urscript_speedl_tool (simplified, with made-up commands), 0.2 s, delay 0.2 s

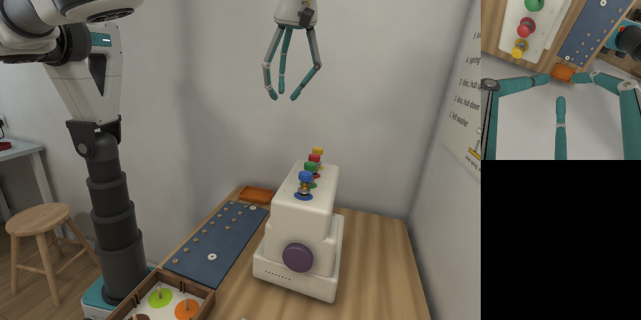R 102 71 618, -4 96 29, -88 -17 44, 35, tips 0 -24 200, 21 12 200, -21 12 200. Base. Camera 500, 0 36 93, 100 -1 0

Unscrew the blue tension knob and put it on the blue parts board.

speedl(in_tool([0.170, -0.145, 0.060, 0.24, 0.33, 0.27]), a=5)
rq_move(204)
set_thumb([0.000, 0.000, 0.000])
set_index([0.000, 0.000, 0.000])
set_middle([0.000, 0.000, 0.000])
set_base([0.000, 0.000, 0.00])
